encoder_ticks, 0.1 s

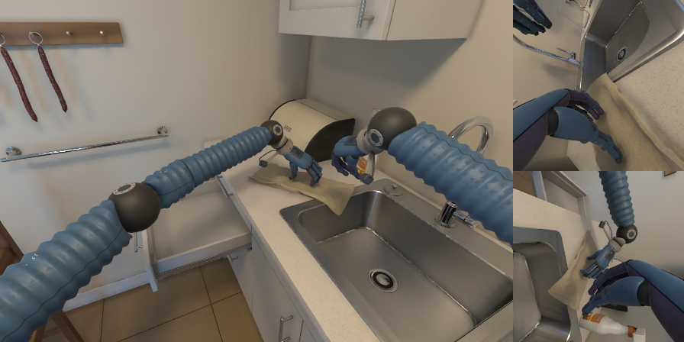R joints 110 43 -86 90 81 -59 -22, 910 -208 1087, 47 -24 -85, 45 89 0, 18, tips 15 25 144, 23 58 142, 6 58 142, -11 58 138. L joints 98 6 -78 34 112 -65 -82, 1061 -41 934, 38 -8 -92, 12 99 -3, 69, tips 15 1 143, 23 -83 142, 6 -83 142, -11 -84 138. Torso joints 245. Camera 241 -167 1457, 80 31 -51, 36 -93 0
3304,2537,1075,3077,2972,1381,1795,18,15,25,144,23,58,142,6,58,142,-11,58,138,3164,2115,1160,2439,3318,1313,1115,69,15,1,143,23,-83,142,6,-83,142,-11,-84,138,245

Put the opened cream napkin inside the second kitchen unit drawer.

3303,2537,1075,3077,2972,1381,1795,18,14,25,144,23,59,142,6,58,142,-11,58,137,3160,2116,1160,2440,3317,1315,1113,69,15,2,143,23,-84,142,6,-83,142,-11,-84,138,245
